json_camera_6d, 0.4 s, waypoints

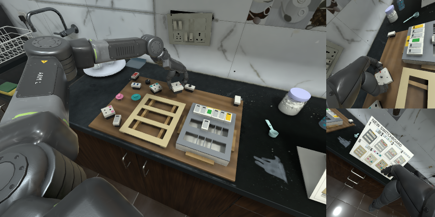R 558 306 130, 2 70 72, 41 -66 63, 96, tips 15 -12 123, 21 106 124, 4 106 125, -13 107 122, -28 104 102. L 61 -107 720, 1 70 71, -93 28 -26, 42, tips 15 -18 124, 24 -76 126, 6 -76 125, -9 -40 59, -21 -40 54. Base. Head 38 44. Camera 542, -2 -70 -72
{"right": {"position": [0.558, 0.306, 0.130], "rotation": [-0.913, -0.280, 0.295, 0.407, -0.660, 0.632], "gripper": 0.096, "thumb": [0.015, -0.012, 0.123], "index": [0.021, 0.106, 0.124], "middle": [0.004, 0.106, 0.125], "ring": [-0.013, 0.107, 0.122], "little": [-0.028, 0.104, 0.102]}, "left": {"position": [0.061, -0.107, 0.720], "rotation": [0.378, 0.659, -0.650, -0.926, 0.277, -0.258], "gripper": 0.042, "thumb": [0.015, -0.018, 0.124], "index": [0.024, -0.076, 0.126], "middle": [0.006, -0.076, 0.125], "ring": [-0.009, -0.040, 0.059], "little": [-0.021, -0.040, 0.054]}, "base": [0.000, 0.000, 0.000], "head": [0.662, 0.775]}

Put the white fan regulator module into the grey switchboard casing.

{"right": {"position": [0.558, 0.306, 0.130], "rotation": [-0.913, -0.281, 0.294, 0.407, -0.660, 0.631], "gripper": 0.096, "thumb": [0.015, -0.012, 0.123], "index": [0.021, 0.106, 0.124], "middle": [0.004, 0.106, 0.125], "ring": [-0.013, 0.107, 0.122], "little": [-0.028, 0.104, 0.102]}, "left": {"position": [0.093, -0.055, 0.644], "rotation": [0.693, 0.507, -0.513, -0.721, 0.499, -0.481], "gripper": 0.028, "thumb": [0.017, -0.041, 0.119], "index": [0.023, -0.063, 0.124], "middle": [0.005, -0.064, 0.122], "ring": [-0.009, -0.041, 0.057], "little": [-0.021, -0.041, 0.051]}, "base": [0.000, 0.000, 0.000], "head": [0.661, 0.775]}
